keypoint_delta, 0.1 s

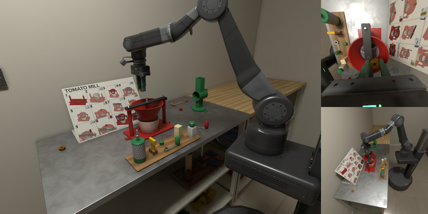R -110 228 875, 0 100 1, -64 -1 77, 28. Base. Camera 475, -2 36 93, 100 4 0

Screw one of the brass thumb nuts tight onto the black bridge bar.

R469501460480500520516501477
